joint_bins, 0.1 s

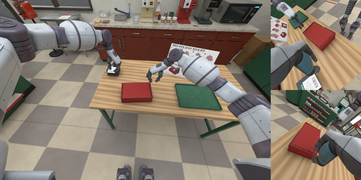R joints 63 42 -53 90 89 -72 -51, 686 -154 144, 0 0 -100, 8 100 0, 24, tips 21 36 153, 30 80 155, 6 81 155. L joints 107 30 -115 67 120 -69 -76, 782 197 183, 4 36 -93, 26 90 36, 9, tips 22 -37 153, 24 -78 155, 9 -54 93. Torso joints 543. Base. Head 0 52. Camera 137 0 715, 62 0 -79, 0 -100 0

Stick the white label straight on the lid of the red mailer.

128 128 128 128 128 128 128 52 128 128 128 128 128 128 128 128 128 128 127 128 129 123 126 118 19 128 128 128 128 128 128 128 128 128 128 128 128 128 128 128
